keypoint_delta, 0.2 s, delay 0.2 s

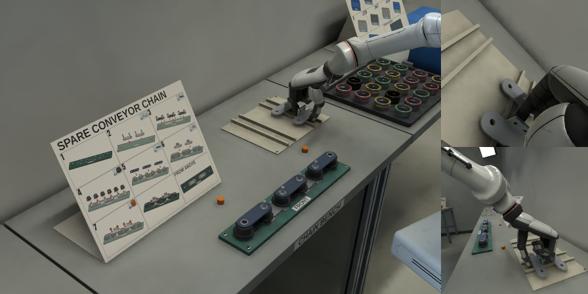R 302 940 1680, 10 99 14, -77 -1 63, 14, tips 21 41 176, 21 93 177, 9 62 96, -13 58 85, -30 57 77. Base. Camera 968, 2 54 84, 100 -3 0

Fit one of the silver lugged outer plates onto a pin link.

R500477498490501508511501490t502522494i503479494m500501494r499501496l500502496
